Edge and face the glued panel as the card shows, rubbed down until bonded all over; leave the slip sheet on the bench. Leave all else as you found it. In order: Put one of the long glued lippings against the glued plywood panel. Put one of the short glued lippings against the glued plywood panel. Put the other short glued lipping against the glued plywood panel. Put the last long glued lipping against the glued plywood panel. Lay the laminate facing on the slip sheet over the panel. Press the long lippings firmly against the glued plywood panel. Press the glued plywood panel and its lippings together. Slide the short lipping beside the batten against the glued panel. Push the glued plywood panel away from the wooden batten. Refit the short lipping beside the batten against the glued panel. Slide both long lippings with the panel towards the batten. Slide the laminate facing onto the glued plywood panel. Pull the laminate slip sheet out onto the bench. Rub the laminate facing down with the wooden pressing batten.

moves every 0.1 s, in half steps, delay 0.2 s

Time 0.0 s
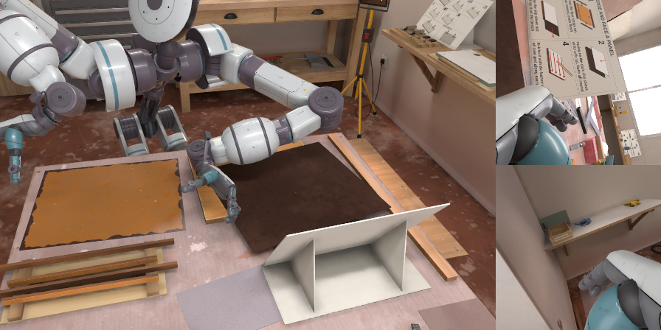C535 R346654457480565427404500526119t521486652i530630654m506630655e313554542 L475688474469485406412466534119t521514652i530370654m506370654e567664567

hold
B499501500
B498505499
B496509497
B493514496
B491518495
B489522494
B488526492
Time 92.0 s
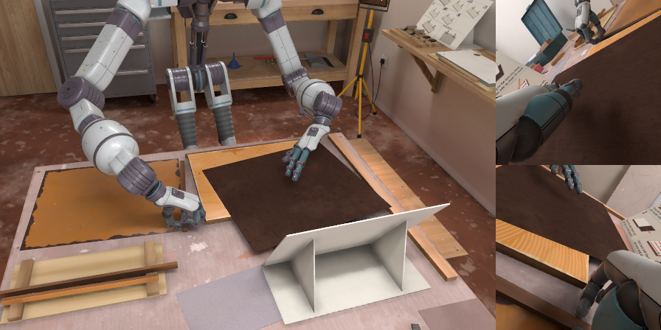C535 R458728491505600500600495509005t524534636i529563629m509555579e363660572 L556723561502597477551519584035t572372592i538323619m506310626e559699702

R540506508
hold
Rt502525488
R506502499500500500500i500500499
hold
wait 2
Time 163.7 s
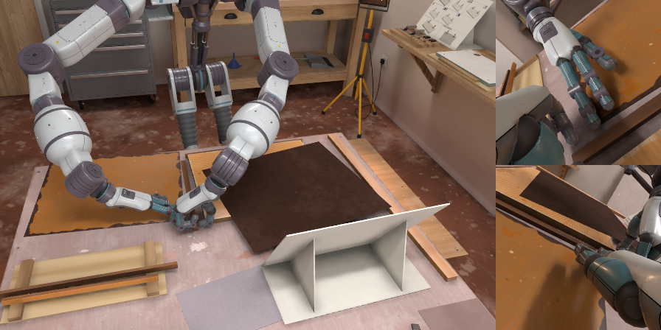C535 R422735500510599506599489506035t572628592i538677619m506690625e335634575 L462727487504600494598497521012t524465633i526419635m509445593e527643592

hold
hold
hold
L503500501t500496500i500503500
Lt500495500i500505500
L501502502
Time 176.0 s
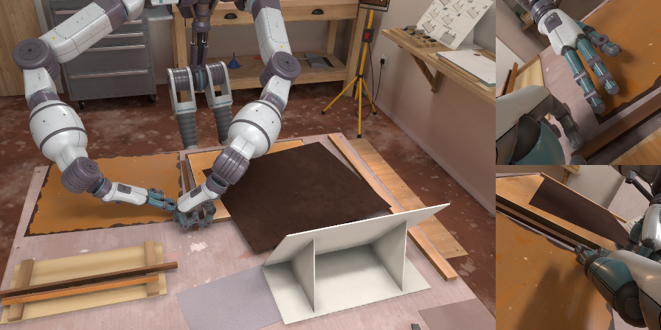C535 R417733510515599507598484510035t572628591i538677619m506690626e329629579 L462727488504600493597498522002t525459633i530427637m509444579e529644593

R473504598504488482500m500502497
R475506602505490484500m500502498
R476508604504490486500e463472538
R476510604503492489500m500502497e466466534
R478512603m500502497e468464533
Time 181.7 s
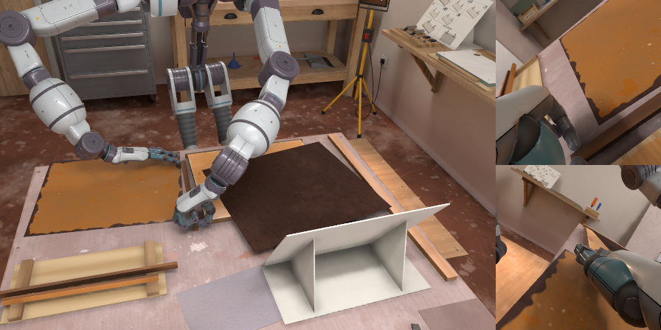C535 R412739574533594513592466518031t572628591i538677619m508682634e309614600 L462727488504600493598497521003t525460633i527428636m509444579e528644593

Rm494520474
Rm494522471
Rm493523469
Rm493524467
Rm493525466
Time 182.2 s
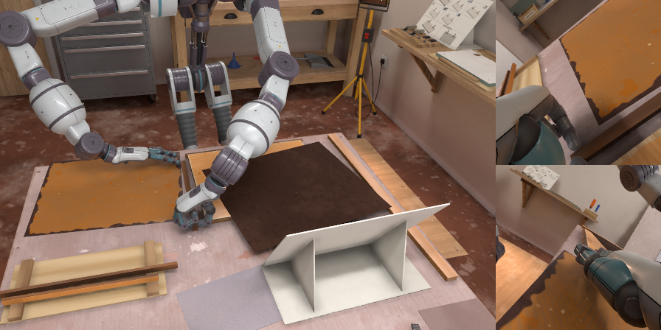C535 R412739574534593513592464518031t572628591i538677619m508681635e309615600 L462727488504600493598497521003t525460633i527428636m509444579e529644593

Rm492525465
Rm492525465
R528496510m492525464
R532494510m492525463
R535492511m492526461
R538492512
R541492512m491527459
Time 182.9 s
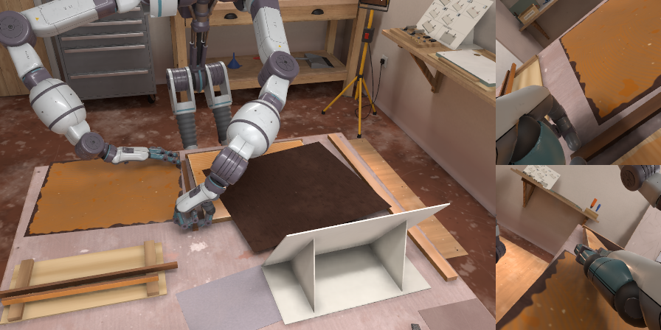C535 R412739574533593512592465518031t572628591i538677619m507681635e309615600 L462727488504600493598497521003t525460633i527428636m509444579e529644593

R543492513
R543492513
hold
Lt503483492
R544494510m490529456
hold
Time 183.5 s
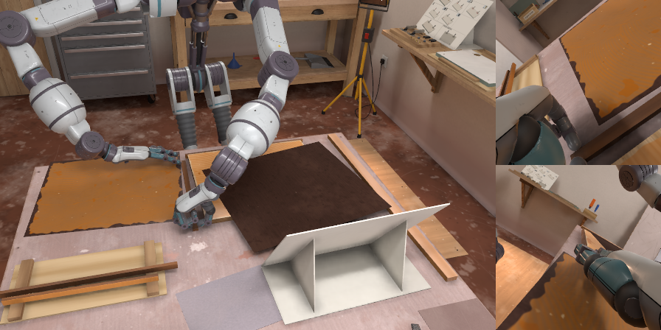C535 R412738574534593513592464517030t572628591i538677619m507679637e309614601 L462727488505600493598497521003t525460633i527428636m509444579e529644593

Rm491529456
Rm491529456
hold
hold
R545486508m491529455 L503502501
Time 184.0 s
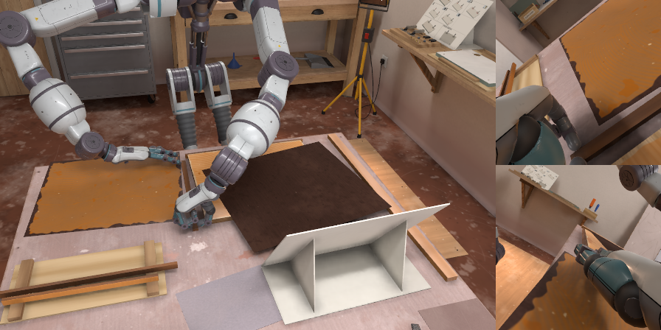C535 R412739575534593513592464517030t572628591i538677619m506680635e309615601 L462727488505600493598497521003t525460633i527428636m509444579e529644593

R545484508m492530453
R530488505m500509486
R501490502m507487525
R494490501m507483532
R496492500m505486523 Li503518489
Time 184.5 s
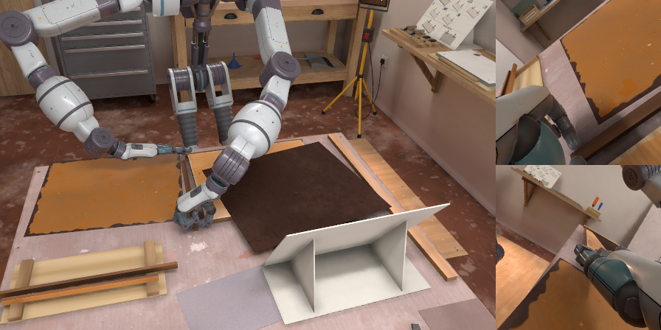C535 R419736576530595513593468519042t572628592i538677619m501704603e310614599 L462727488504600493598498521003t525459634i527427636m509444579e528644593

L504502500
Rm501497503
hold
R498498501
Rm500502497
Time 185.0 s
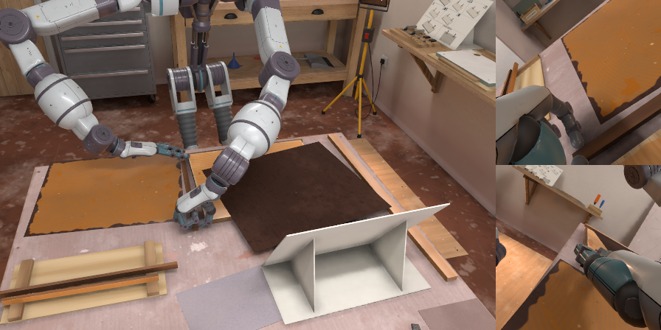C535 R418735576529595513593469519034t572628592i538677619m506688629e309613599 L462727487504600493597498522003t528460634i532428636m509444579e528644593

Rm500499500
hold
Rm500504494
hold
hold
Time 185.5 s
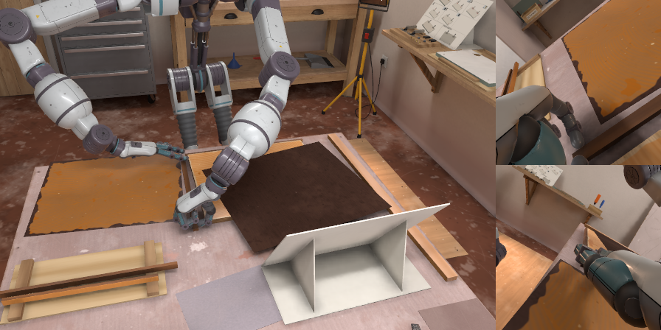C535 R418735576529595513593469519032t572628592i538677619m506683634e309613599 L462727487504600493597498523003t528460634i533428636m509444579e528644593

hold
R503498501
Rm500499500
Rm500504495
hold
hold
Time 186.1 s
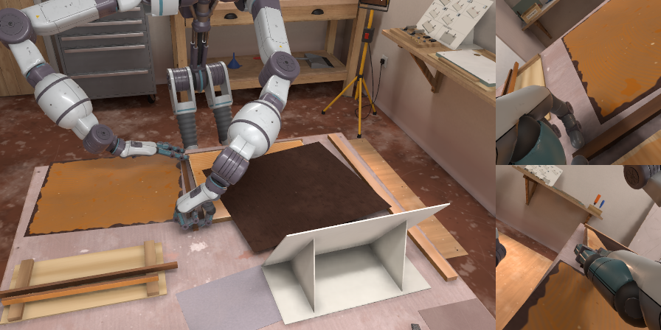C535 R418734576529595513593469519032t572628592i538677619m506683634e309613599 L462727487504600493597498523003t528460634i533428636m509444579e528644593

L500500500500500500500
Rm500499500
Li498518487
Rm500504494
R497500499 Lt501490496i498513492
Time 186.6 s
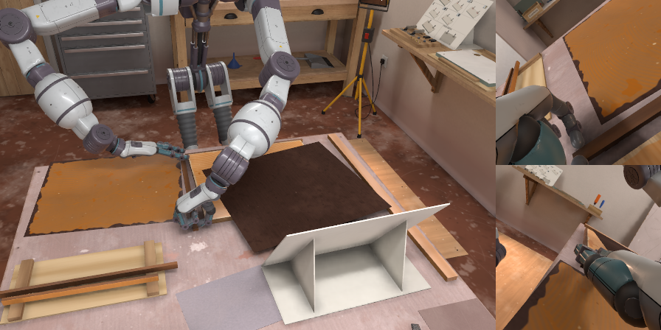C535 R418734576529595513593469519031t572628592i538677619m506682634e309613599 L462727487504600493597498524003t527460634i532428636m509444579e529644593

R495494498 Lt501498499i501503499
R492486498 Lt502500500i504499501
R486480496 Lt501501500i503498501
R485478492m500499500 Lt500502500
R485482481m500504495 Li501498500
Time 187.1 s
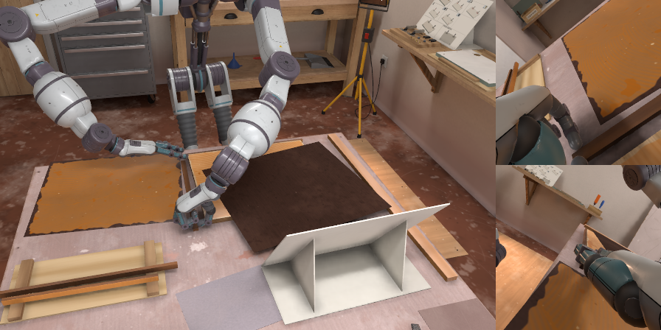C535 R416732575528595513593469519033t572628592i538677619m506686631e308610600 L462727487504600493597498523004t528460634i532428636m509444579e528644593

R485488467 Lt499504500i499494500m500501506
R485494451 L499504503502500504500t498506500i497491499m500500507
R486498440 L501506502503500505500t497504499i495493499m500500507e498496496
R485502438 L502506499504498507500m500500507e495492496
R485500438m500499500 L503502496505496509500t499500500i497499500m500501506e491496496
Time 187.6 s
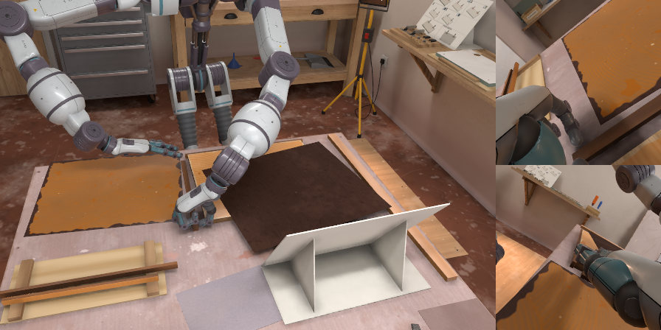C535 R412728567529595513593469519033t572628592i538677619m506686631e308609599 L462727488502600494597499523012t526465634i530420636m509445584e528644593

R486500440 L502506499504498507500i498500500m500501505
R486500440m500504494 L500506500503498505500m500501503
R485500438 L499502498
R485502438 L499502498500500500500
R485500438
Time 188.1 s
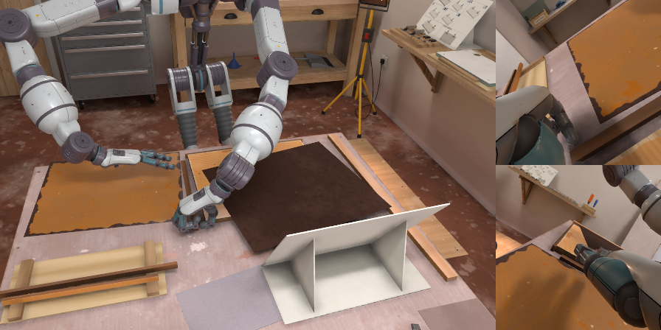C535 R408729548529595513593469519033t572628592i538677619m506685632e311615596 L462728487496600497597504525013t524466633i526418635m509446592e526643592

R486500444m500499500
R490500456m500504495
R493500470
R497500486
hold
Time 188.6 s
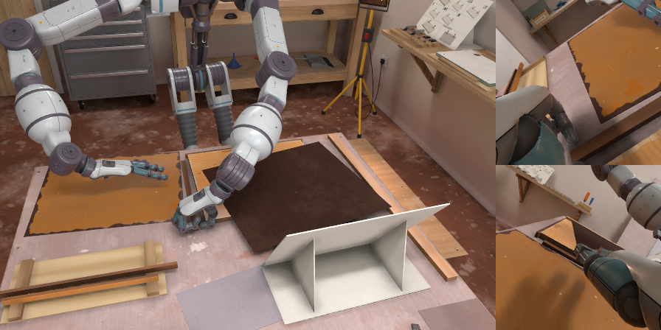C535 R405729535529595513593469519032t572628592i538677619m506684633e315621593 L462729487497600497597504525013t524466633i526418635m509446592e526643592

Rm500499500
hold
Rm500499500 L500502500
Rm500507492 L500504500
L500504500
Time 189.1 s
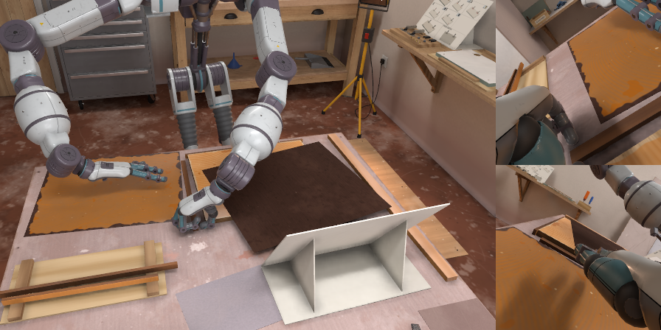C535 R405729534528595513593469519031t572628592i538677619m506682635e315621593 L462729487497600497597504525013t524466633i526418635m509446592e525643592

L500506500t500499500
hold
Rm500500499
hold
Rm500499500
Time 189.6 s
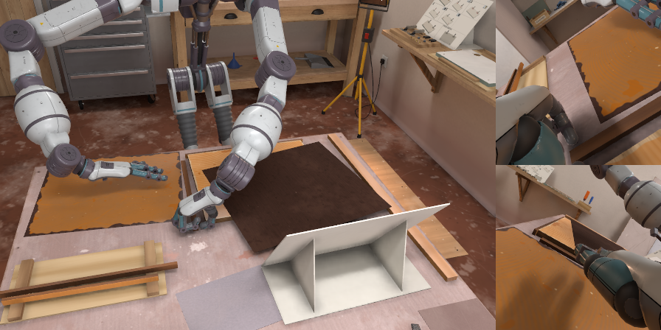C535 R405729534528595513593469519034t572628592i538677619m506687629e315621593 L462729487497600497597504525013t524466633i526418635m509446592e525643592

Rm500505493
hold
hold
Lt500497500i500503500
Lt500495500i501505500
